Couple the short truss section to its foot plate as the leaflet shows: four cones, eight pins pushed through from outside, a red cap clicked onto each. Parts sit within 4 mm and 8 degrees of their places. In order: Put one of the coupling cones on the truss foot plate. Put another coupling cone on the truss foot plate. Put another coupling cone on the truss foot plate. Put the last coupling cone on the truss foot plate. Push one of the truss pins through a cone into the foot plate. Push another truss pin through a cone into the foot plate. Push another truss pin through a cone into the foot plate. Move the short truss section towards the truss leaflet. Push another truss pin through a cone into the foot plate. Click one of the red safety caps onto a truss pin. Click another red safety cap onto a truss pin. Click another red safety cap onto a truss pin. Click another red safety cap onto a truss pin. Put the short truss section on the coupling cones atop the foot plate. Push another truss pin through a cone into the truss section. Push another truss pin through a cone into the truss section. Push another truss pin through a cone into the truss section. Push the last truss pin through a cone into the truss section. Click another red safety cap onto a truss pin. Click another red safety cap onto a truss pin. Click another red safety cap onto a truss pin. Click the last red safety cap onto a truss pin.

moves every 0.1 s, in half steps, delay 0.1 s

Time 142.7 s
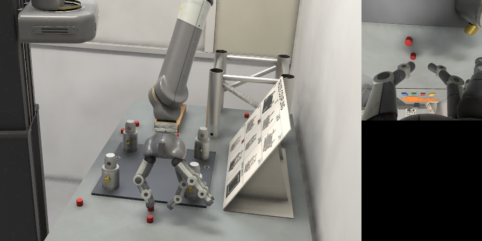C524 R492676520496590456599498486031t500471676i530624657m500526678r470625657e510531602

R473496499462502507500
R479506500470500504500
R484518500478500502500
R492524498
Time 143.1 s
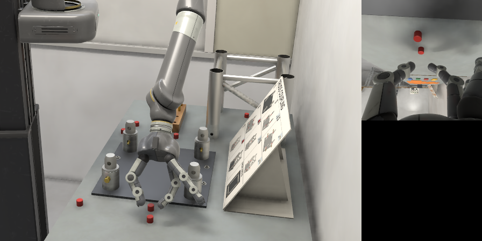C524 R486675519491577436599499485031t500471676i530624657m500526678r470625657e507551630

R498524499
R500516500
hold
hold
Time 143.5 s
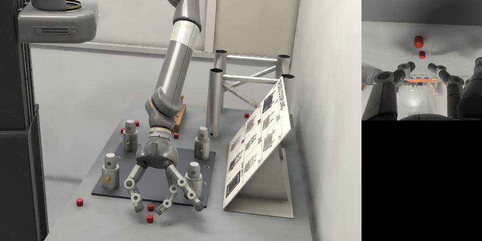C524 R485679519491575434599498485031t500471676i530624657m500526678r470625657e504559635

hold
hold
R502510501
R502522501
R500526500
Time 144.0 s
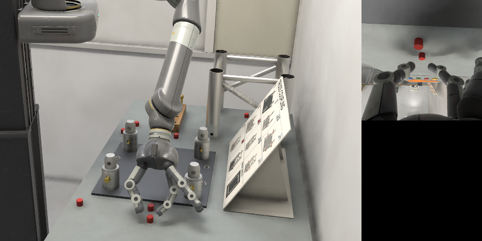C524 R486681519491575434599498485031t500471676i530624657m500526678r470625657e504560635

R502524501t500504500m500495500
R499518502t500505500
R499514502t500505500m500495500
Rt500505500m500495500
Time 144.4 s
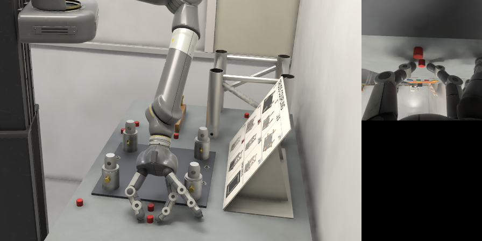C524 R486686519491574434599498485024t500475676i530624657m500522678r470625657e503564634

R502504501500498500500t500505500m500495500
Rt500505500
Rt500503499i500500501m500497499r500499501
Rt500506498i500496504m500492497r500496503
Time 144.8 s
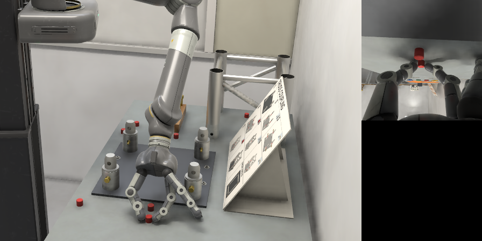C524 R485686519491574433599499485016t500478676i530624657m500517678r470625657e503565635

Rt500509497i500493506m500488495r500493506
R503498499i500493506r500493506
R503492499i500492506r500492506
R500492500i500492506r500492506
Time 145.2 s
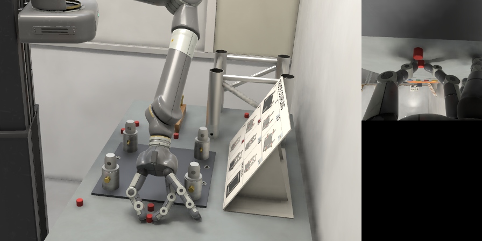C524 R486685519492574434599498486013t500479676i530619662m500515677r470618663e503565635

Rt500505498i500492506m500494498r500492506
Rt500503499i500492505m500497499r500492505
Ri500493505m500496499r500495503
R500498500t500505499i500494504m500493498
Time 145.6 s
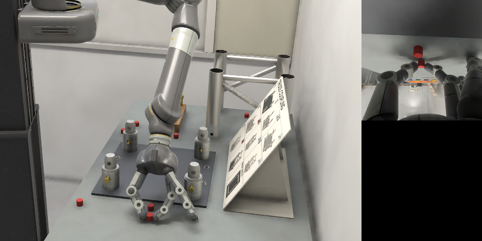C524 R486684519492574434599498486014t500479676i530611668m500516678r470608670e503564635

R498490499t500505498i500492505m500492497r500495503
R500478500t500506498i500494504m500490497r500494503
R503458506505500498500t500505498i500495503m500492497r500494503
R505440516512498495500t500503499i500498501m500495498
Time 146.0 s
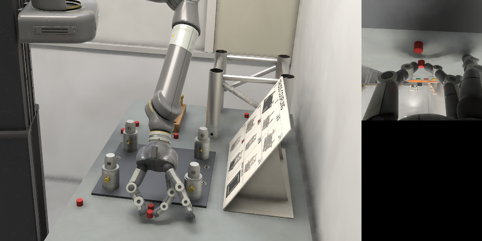C524 R486681520492575434599498486013t500479676i530604672m500516678r470602673e503562635

R509426525520494493500i500502499r500501500
R513420535526492489500t500504498i500502499m500493497r500501499e511376467
R515422540530492487500t500505498i500500499m500491497r500499500e503370461
R514428544532492488500t500506498i500499500m500490497r500497501e496362441
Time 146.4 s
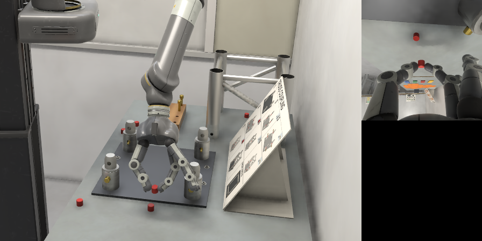C524 R488665527501585447599493490014t500479675i530604672m500516678r470601673e506540631

R519436549533492486500t500507498i500497501m500489496r500496502
R521446553533492486500i500494503r500496502
R526458560533492486500r500496502e468382416
R530470567535492487500i500494503e465400419
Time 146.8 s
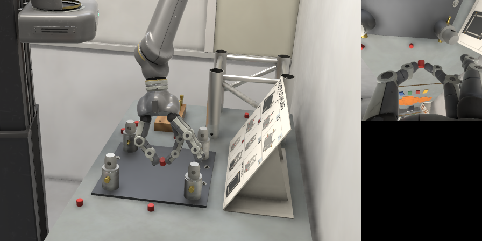C524 R492653537511593466599486494013t500480675i530601673m500516678r470598675e504511619

R532482570535492487500e469428428
R535490574533490486500
R534498571533490486500
R531504567535492485500
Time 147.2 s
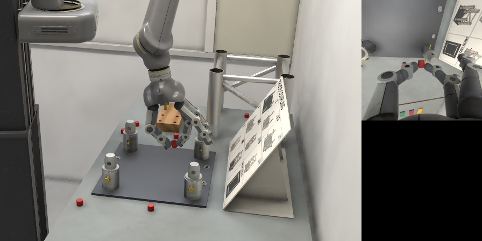C524 R500648555524597493597476496013t500480676i530595676m500516678r470595676e497494605

R528510561535492485500
R525516555535490485500e506520435
R520522550535490485500
R516528545535490487500
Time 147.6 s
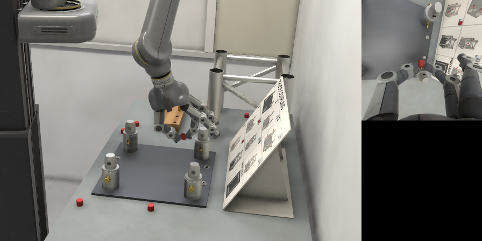C524 R506651569533592519594467495013t500480676i530595676m500516678r470595676e497494592

R514536537533492486500
R510542531534492484500
R509544530534490484500
R507544529534490484500
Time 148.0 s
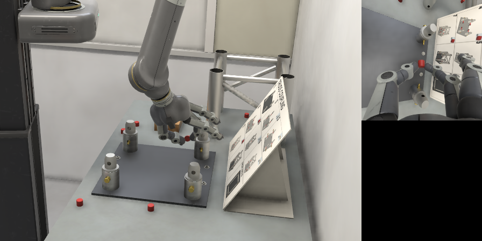C524 R509658577540581542591459493013t500480676i530595676m500516678r470595676e499506575

R507546529534492484500
R508548527533492486500
R514546524526494489500
R521544521521496491500e495578468
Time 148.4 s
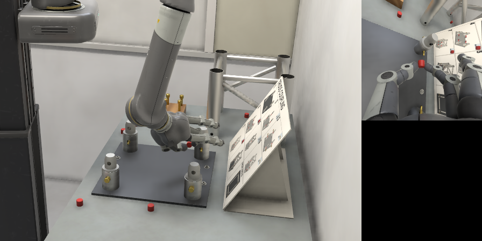C524 R511668584544564563587452488013t500480676i530595676m500516678r470595676e498525559

R530542516513496493500e501564487
R536542513e505548503
R530530512t500506498i500499500m500490496r500499500e508530511
R517514511t500505498m500491497
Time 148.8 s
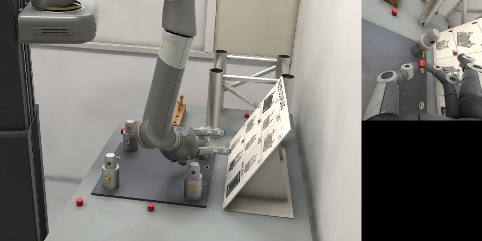C524 R518677588545557569585450486013t500480676i530595676m500516678r470595676e498539555

R508504507m500493497
Rt500502499i500503499m500496498r500503499
Ri500507497r500507497
Ri500509496r500509496
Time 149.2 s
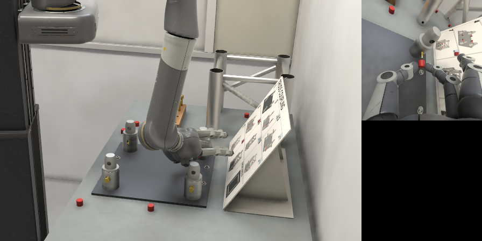C524 R519678589545557569585450486014t500479676i530596676m500516678r470596675e499541557

Rt500503499i500508496r500508496
hold
Ri500504498r500504498
hold
hold
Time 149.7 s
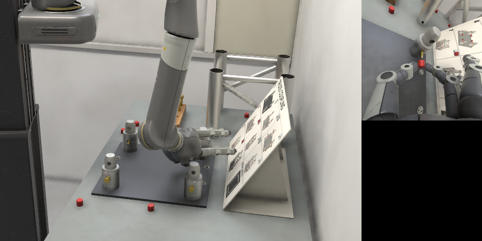C524 R519678589545557568585450486014t500479676i530607671m500516677r470607670e499541557

R501502503502498501500i500501499
R505504507503496499500
R507504508503496499500
R505502507
R503500506
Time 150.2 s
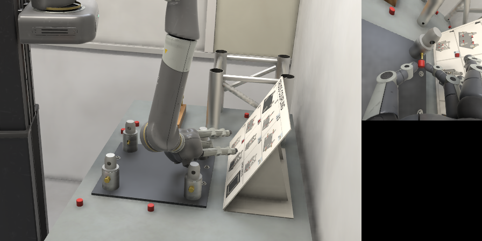C524 R520678590543556570586450487014t500479676i530607670m500516677r470607670e499542557

R501500507
R501500510
R501500510
R501500510
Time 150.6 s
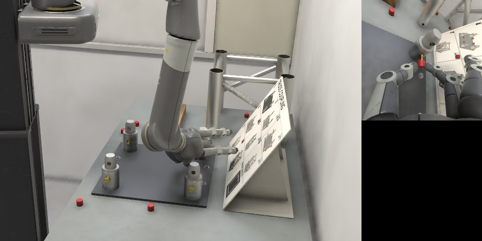C524 R521679592543556570586450487014t500479676i530607670m500516677r470607670e500542558

R501500510
R501500507
hold
hold
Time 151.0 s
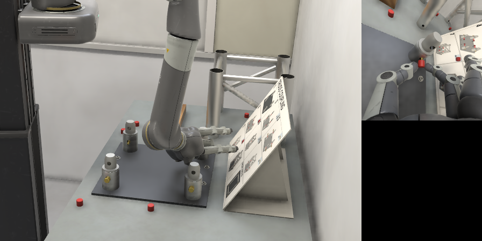C524 R521679594543556570586450487014t500479676i530607670m500516677r470607670e500542558

R500500500m500496499
Rt500501500m500498500
Rt500499500m500501500
Rt500498500m500502500
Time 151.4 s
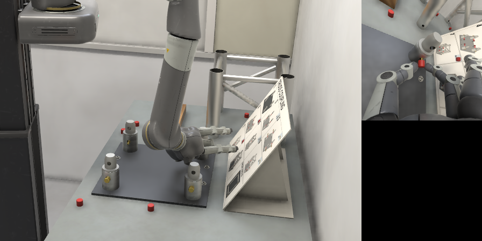C524 R521679594543556570586450487015t500479676i530607670m500517678r470607670e500542559

Rt500497500m500503500
Rt500497500
Rt500499500i500505497m500503500r500505497
Rt500499500i500511493r500511492
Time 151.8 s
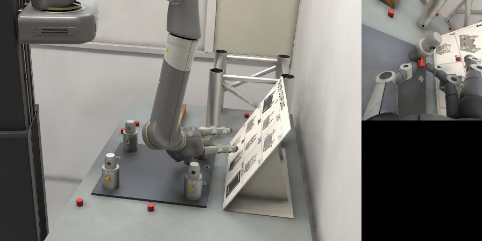C524 R521679594543556570586450487020t500476676i530607670m500519678r470607670e500542559

Ri500513491m500502500r500513490
Ri500510492r500511491
Ri500506494m500501500r500508494
Ri500505496
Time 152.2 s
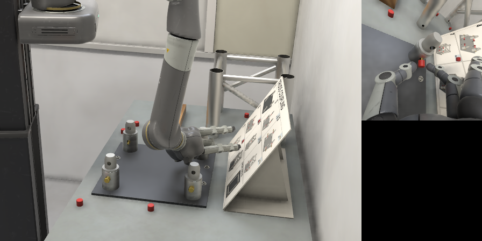C524 R521679594543556570586450487023t500475676i530620661m500522678r470620661e500542559

Rr500502498
hold
R498498492i500504496
R493496480t500497500m500503500r500501499
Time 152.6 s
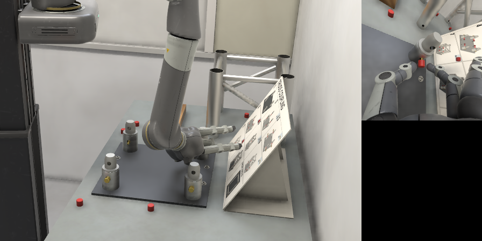C524 R521679594543556570586450487024t500475676i530622659m500522678r470624658e500542559

R480488471t500489500m500511500
R467474468t500481500i500504496m500519500
R465462476500494500500t500475500m500524500
R470456488497488501500t500473500m500527500
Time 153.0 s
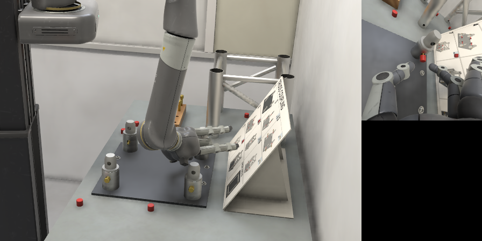C524 R517676588543556570586450487042t500467676i530621660m500532678r470624657e498540555

R490460501494480503500t500480500
R515468510488470505500
R529474514485466506500
R532476513484466505500e528464582
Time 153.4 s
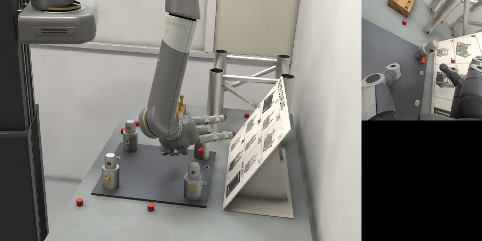C524 R514667588532561573587451503093t500442676i530621660m500558678r470625657e500530561

R529476514484466505500
R528476515482466504500
R527480517482466504500t500499500
R527480517483466502500
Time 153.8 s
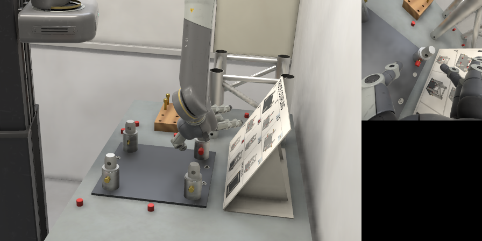C524 R520662590511571570584456531096t500440676i530621660m500559678r470625657e505522579

R527482517481466501500
R525482516479468500500
R524486518479468500500
R523490520479468500500
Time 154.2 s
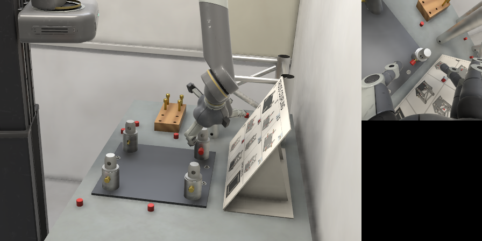C524 R525658594494580560573463557096t500439676i530621660m500559678r470625657e507517595

R522492521479468500500
R521496521479468500500
R521502521479468500500
R518508521479468500500
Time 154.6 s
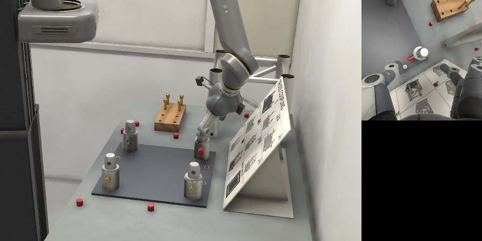C524 R530657598481588543556473578096t500439676i530621660m500559678r470625657e506515611

R515512522481468501500
R513516521481468501500
R501522519481468501500
R487524520481468501500
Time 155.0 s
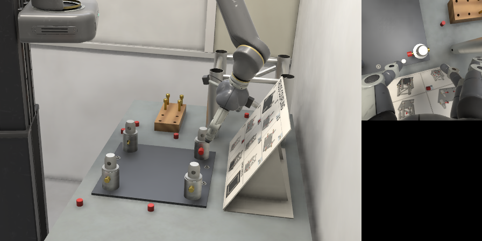C524 R533659602472593524535486593096t500439676i530621660m500559678r470625657e505519626

R472530519485474503500
R465532513489482503500
R469536506
R480536503497498501500
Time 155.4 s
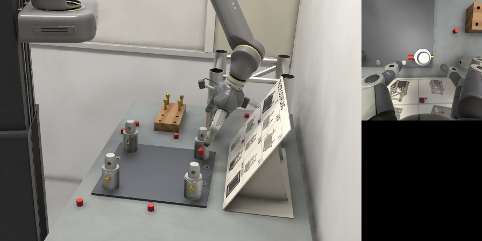C524 R529665605467594509518497598096t500439676i530621660m500559678r470625657e502524639

R486538501
R487538502
R490530501
R490522501
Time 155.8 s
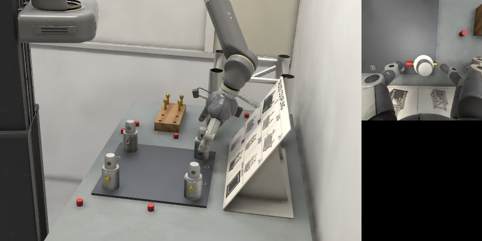C524 R524674606466594506515499599096t500439676i530621660m500559678r470625657e502530640

R495512502
hold
hold
hold
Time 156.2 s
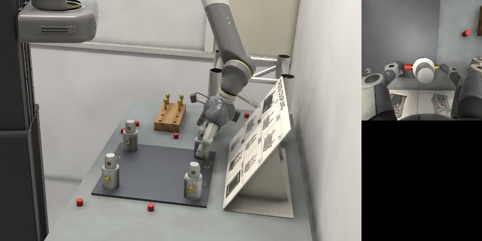C524 R523677606466594506515499599096t500439676i530621660m500559678r470625657e503532640

hold
Rt500507500i500503497m500493500
Rt500512500m500488500
hold
Ri500504496m500495500
Rt500499500i500504496m500497500
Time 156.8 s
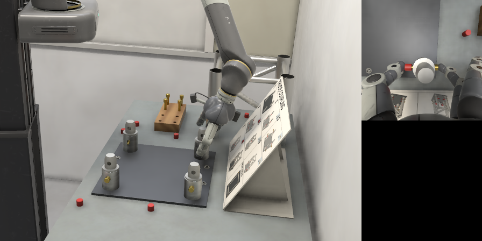C524 R523677606466594506515499599081t500447676i530620661m500551678r470625657e503532640

Rt500506499i500502498m500486498r500496504
Rt500515498i500499501m500473495r500493506
Rt500524496i500496503m500463491r500493506
Rt500522497i500494505m500466493r500492506
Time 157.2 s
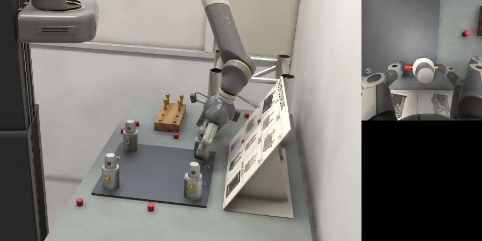C524 R523677606466594506515499599077t500448676i530618663m500548678r470622660e503532640

Rt500522497i500493505r500492506
Rt500519497i500492505m500470494r500492506
Rt500518498i500494504m500472495r500492505
Rt500516498i500493504m500474496r500492505
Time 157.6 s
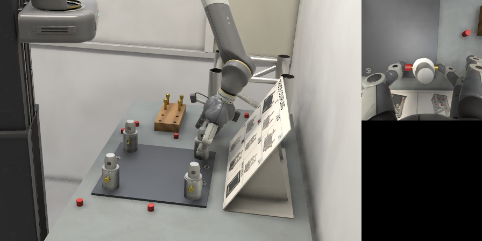C524 R523677606466594506515499599076t500449676i530610668m500548678r470612667e503532640

Ri500493504m500475496r500492505
Rt500515498r500492505
Ri500495503m500475496r500494503
Ri500496502
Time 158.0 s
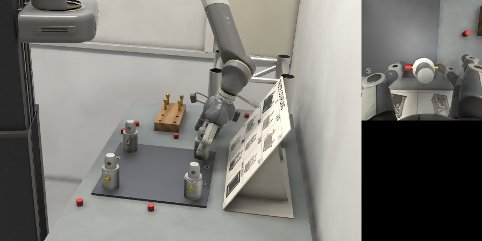C524 R523677606466594506515499599077t500449676i530603673m500549678r470604672e503532640

Rm500476496r500498501
Rr500497501
Ri500498501
Rt500509499i500499500m500485498r500499500
Rt500501500i500501500m500497500r500502499
Rt500499500i500501500m500501500r500503499
Rt500498500i500501500m500502500
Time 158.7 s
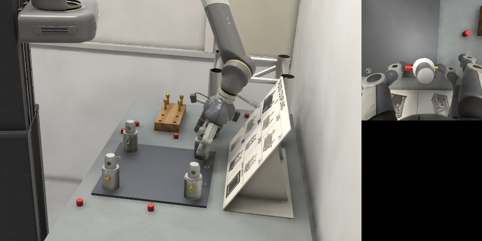C524 R523677606466594506515499599078t500448676i530598675m500549678r470597675e503532640

Rt500496500m500503500
Rt500494500i500504497m500505500r500504498
Rt500494500i500513492m500507500r500515491
Ri500515491m500505500r500516490
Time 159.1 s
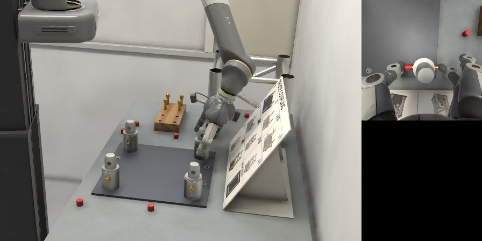C524 R523677606466594506515499599086t500444676i530599675m500553678r470600674e503532640

Ri500516489r500515489
Ri500512491r500512490
Ri500509493r500509493
Ri500506494r500506495
